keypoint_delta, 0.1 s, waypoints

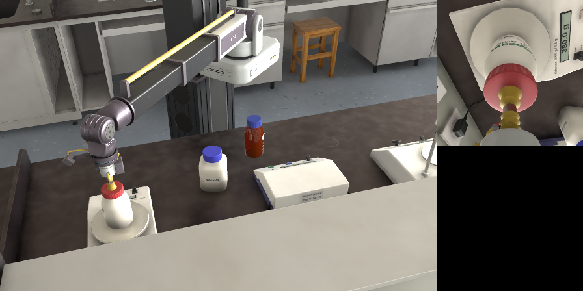R -319 786 902, 0 100 0, -27 0 96, 40. Camera 1837, -2 59 81, 100 4 0

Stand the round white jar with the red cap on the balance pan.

R500496499500501502500500502
